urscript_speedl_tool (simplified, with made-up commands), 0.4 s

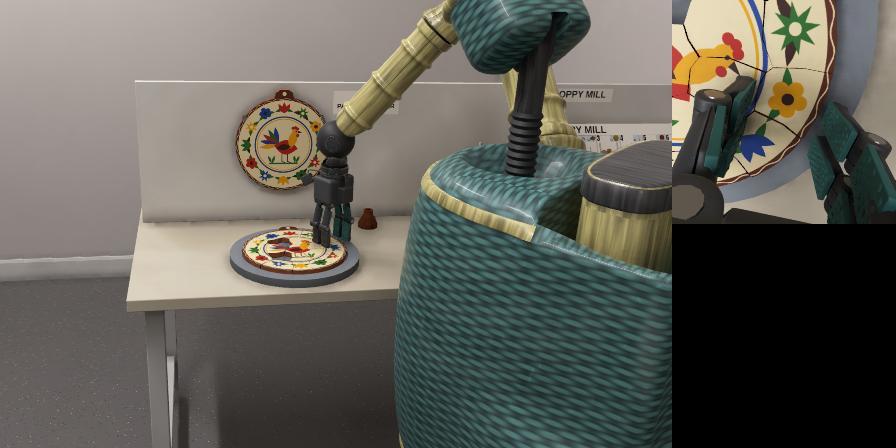R 17 667 1635, 0 100 0, 72 0 70, 54. Base. Camera 711, 1 36 93, 100 -4 0

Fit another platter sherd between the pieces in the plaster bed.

speedl(in_tool([0.001, -0.001, -0.040, 0.00, 0.00, 0.00]), a=5)
rq_move(131)
set_base([0.000, 0.000, 0.000])
